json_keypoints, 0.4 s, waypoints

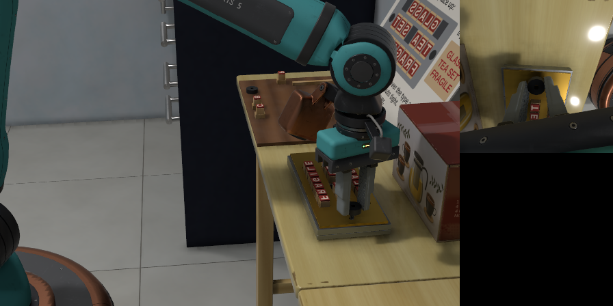R 720 -101 51, 0 0 -100, -89 -46 0, 24. Camera 613 -1014 606, -7 88 -46, 100 7 -2
{"arm": {"points": [719.9, -100.6, 171.3, 739.5, -90.8, 51.2, 700.1, -111.0, 51.3]}}

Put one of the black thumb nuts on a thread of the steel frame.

{"arm": {"points": [719.6, -100.6, 160.1, 734.2, -93.7, 40.0, 704.4, -108.0, 40.1]}}
